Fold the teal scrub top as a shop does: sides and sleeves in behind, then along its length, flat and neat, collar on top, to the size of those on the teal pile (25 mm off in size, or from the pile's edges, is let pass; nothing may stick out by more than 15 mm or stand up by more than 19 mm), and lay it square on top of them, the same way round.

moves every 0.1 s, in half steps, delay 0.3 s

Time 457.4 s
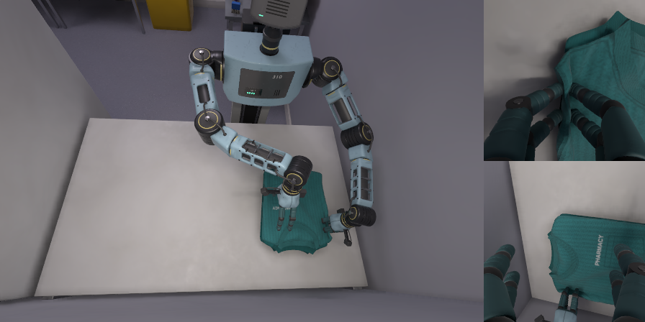C564 R553701300501597474497526596112t519434631i519566631m481566631r481434631e488659355 L616748296489599499401489497002t519512633i519493633m481493632r481512633e627685373

Lt500471483i500538470m500536471r500457471
L500502504t500468480i500541465m500539467r500455466
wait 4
L496502502
L495502502
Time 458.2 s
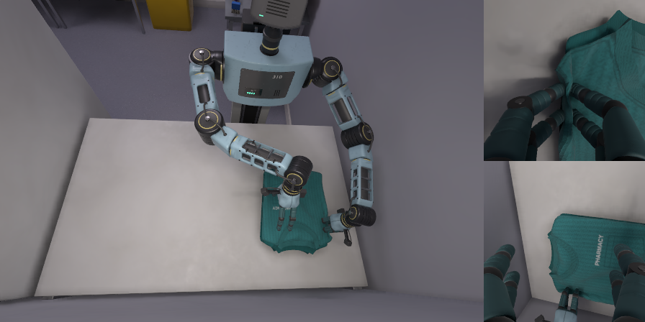C564 R553701300501597474497526596112t519434631i519566631m481566631r481434631e488659355 L616749296489599499401489497001t519511632i519494632m481495631r481512632e628685373

L490500502
L488500503
L486500502
L484500503500500500500
L481500502
L481500502
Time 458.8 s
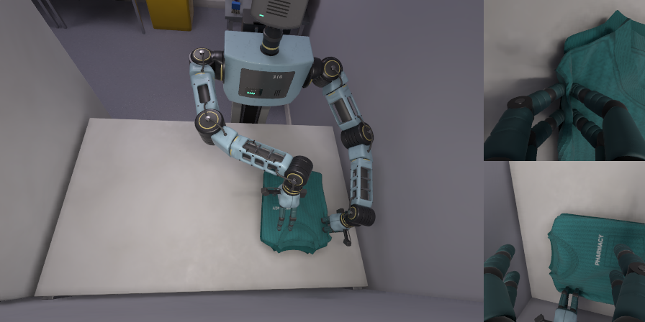C564 R554701300501597474497526596112t519434631i519566631m481566631r481434631e488659355 L615749296489599499401489497001t519511632i519494632m481495631r481512632e627685373

L481500502
L483500501
L484500503
L486500502
